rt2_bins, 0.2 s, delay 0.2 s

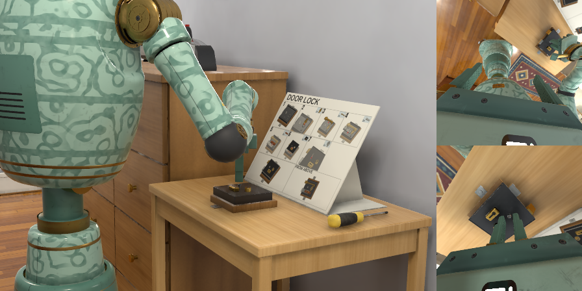R 331 -311 870, 1 0 -100, 88 47 1, 17. L 331 -19 1143, -12 -16 -98, -16 -97 18, 110. Base. Camera -1076 -1072 1237, 85 50 -18, 51 -86 1

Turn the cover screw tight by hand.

0 128 129 121 127 130 128 225 128 128 128 128 128 128 0 128 128 128
